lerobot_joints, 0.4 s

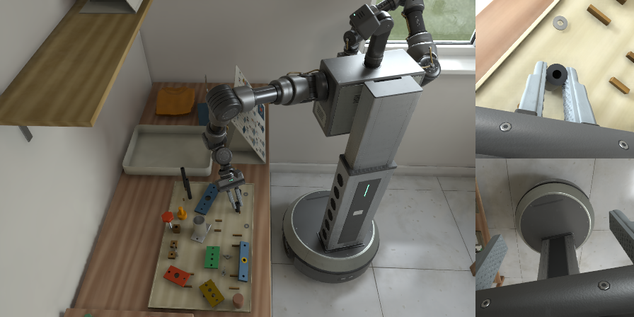R joints 123 11 -110 129 -59 17 -153, 377 -86 994, 0 0 -100, 0 -100 0, 110. L joints 49 120 -123 114 -62 -4 91, -187 587 850, -66 -16 -73, -23 97 0, 18. Torso joints 699. Base. Camera -1050 735 2063, 67 -12 -73, -20 -98 -2
{"right_j1.pos": 122.9, "right_j2.pos": 11.0, "right_j3.pos": -110.0, "right_j4.pos": 129.5, "right_j5.pos": -59.5, "right_j6.pos": 16.9, "right_j7.pos": -152.7, "right_grip.pos": 100, "left_j1.pos": 49.4, "left_j2.pos": 120.0, "left_j3.pos": -123.3, "left_j4.pos": 114.3, "left_j5.pos": -62.1, "left_j6.pos": -4.4, "left_j7.pos": 91.0, "left_grip.pos": 17, "t1.pos": 699.3, "forward.pos": 0.0, "left.pos": 0.0, "turn_left.pos": 0.0}

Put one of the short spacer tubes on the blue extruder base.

{"right_j1.pos": 122.9, "right_j2.pos": 11.0, "right_j3.pos": -110.1, "right_j4.pos": 129.4, "right_j5.pos": -59.5, "right_j6.pos": 16.9, "right_j7.pos": -152.8, "right_grip.pos": 100, "left_j1.pos": 45.4, "left_j2.pos": 126.0, "left_j3.pos": -112.9, "left_j4.pos": 118.4, "left_j5.pos": -68.0, "left_j6.pos": -1.1, "left_j7.pos": 86.9, "left_grip.pos": 14, "t1.pos": 699.5, "forward.pos": 0.0, "left.pos": 0.0, "turn_left.pos": 0.0}
